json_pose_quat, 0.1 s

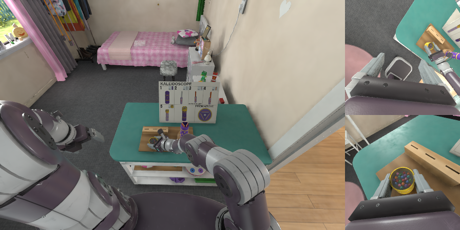R 482 174 776, 42 71 -56, 86 -50 1, 56. L 280 371 1059, 30 -1 -95, 47 -87 16, 94. Base. Camera 20 8 1554, 67 6 -74, 9 -100 0
{"right": {"position": [0.482, 0.174, 0.776], "rotation": [0.230, -0.766, -0.442, -0.406], "gripper": 0.056}, "left": {"position": [0.280, 0.371, 1.059], "rotation": [0.045, 0.955, 0.255, 0.148], "gripper": 0.094}, "base": [0.000, 0.000, 0.000]}

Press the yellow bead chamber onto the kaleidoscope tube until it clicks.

{"right": {"position": [0.482, 0.174, 0.788], "rotation": [0.232, -0.764, -0.441, -0.409], "gripper": 0.046}}
